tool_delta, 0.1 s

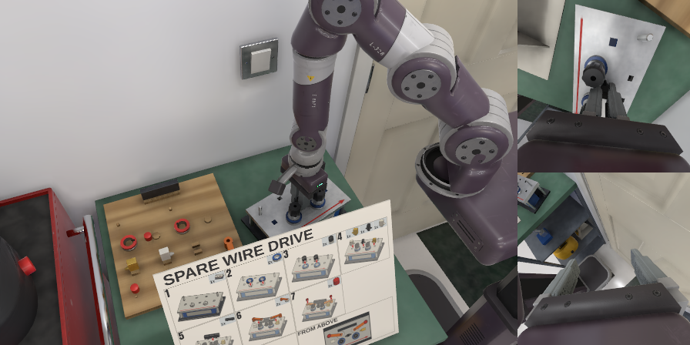R 679 696 861, -66 74 9, 23 9 97, 94. L 96 797 572, 1 100 0, -60 1 80, 13. Base. Camera 884, 0 77 63, 100 0 0

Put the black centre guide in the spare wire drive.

R500500500 L500500500500500500515 B500500500
